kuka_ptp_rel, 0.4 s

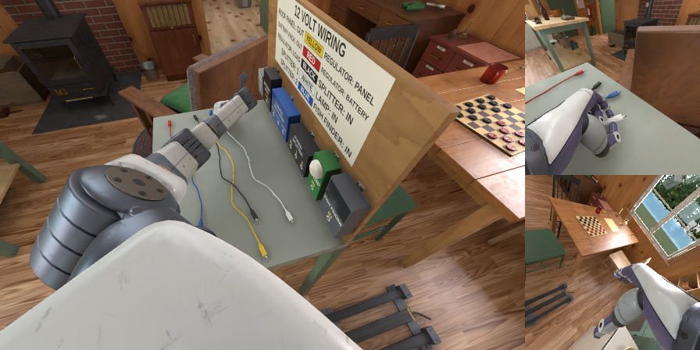R joints 10 117 23 86 115 -86 7, 429 -489 559, 0 0 -100, 100 0 0, 96, tips 15 -12 123, 21 106 124, 4 106 125, -13 107 122, -28 104 102. L joints 38 42 -17 47 -4 -75 129, 572 710 24, 42 32 -85, 60 -80 -1, 0, tips 17 -35 105, 19 -56 108, 6 -43 64, -10 -41 57, -22 -41 52. Torso joints 712. Base. Head 44 52. Camera 105 52 617, 44 43 -79, 69 -72 0

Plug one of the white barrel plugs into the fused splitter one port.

R: PTP_REL {A1 -0.29, A2 0.16, A3 0.10, A4 -0.29, A5 0.14, A6 0.06, A7 -0.15}
L: PTP_REL {A1 -17.28, A2 7.38, A3 3.69, A4 30.78, A5 8.46, A6 -7.74, A7 -4.34}
L: SET_thumb({thumb_x 0.5, thumb_y -4.3, thumb_z -2.3})
L: SET_index({index_x 0.6, index_y 3.4, index_z -2.8})
L: SET_middle({middle_x 0.0, middle_y -2.2, middle_z -0.9})
L: SET_ring({ring_x -0.4, ring_y -1.5, ring_z -1.4})
SET_torso({t1 -0.9})
